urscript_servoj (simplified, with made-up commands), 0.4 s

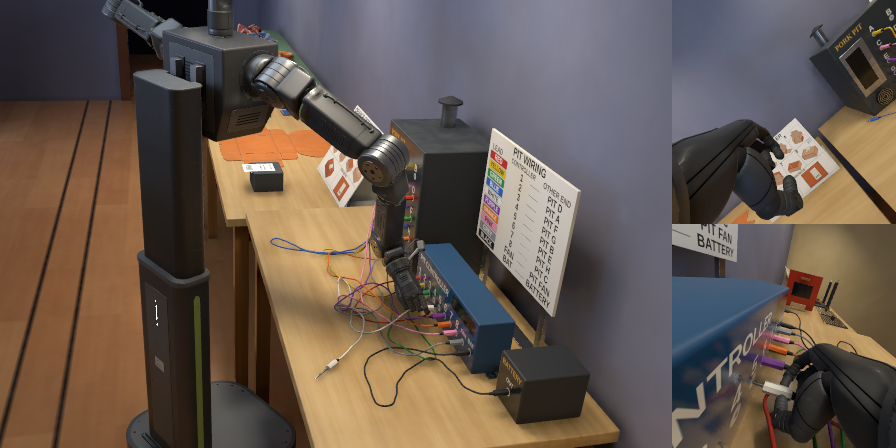R joints 38 63 -106 82 29 -74 -160, 273 -560 36, 30 -39 -87, -63 -77 13, 2, tips 13 28 90, 16 47 92, 6 38 52, -9 36 47, -19 36 43. L joints 25 107 -53 135 22 -7 63, 401 298 353, 29 -17 -94, -82 47 -34, 13, tips 14 -22 90, 14 -58 92, 5 -37 62, -8 -34 55, -18 -33 50. Torso joints 931. Base. Camera -1005 -1518 994, 64 65 -42, 73 -68 5
right: servoj([0.6643, 1.1043, -1.8538, 1.4308, 0.5076, -1.2995, -2.7890])
right: rq_move(247)
right: set_thumb([0.013, 0.028, 0.090])
right: set_index([0.016, 0.047, 0.092])
right: set_middle([0.006, 0.038, 0.052])
right: set_ring([-0.009, 0.036, 0.047])
right: set_little([-0.019, 0.036, 0.043])
left: servoj([0.4284, 1.8620, -0.9302, 2.3602, 0.3757, -0.1135, 1.0999])
left: rq_move(214)
left: set_thumb([0.014, -0.022, 0.090])
left: set_index([0.014, -0.058, 0.092])
left: set_middle([0.005, -0.037, 0.062])
left: set_ring([-0.008, -0.034, 0.055])
left: set_little([-0.018, -0.033, 0.050])
set_torso([0.931])
set_base([0.000, 0.000, 0.0000])

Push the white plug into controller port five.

right: servoj([0.6671, 1.0984, -1.8489, 1.4125, 0.5160, -1.2921, -2.7949])
right: rq_move(255)
right: set_thumb([0.015, 0.035, 0.087])
right: set_index([0.017, 0.039, 0.088])
right: set_middle([0.006, 0.038, 0.053])
right: set_little([-0.018, 0.036, 0.042])
left: servoj([0.4265, 1.8614, -0.9282, 2.3596, 0.3764, -0.1137, 1.0994])
left: rq_move(213)
left: set_thumb([0.014, -0.021, 0.090])
left: set_middle([0.005, -0.036, 0.062])
set_base([0.000, 0.000, -0.0001])
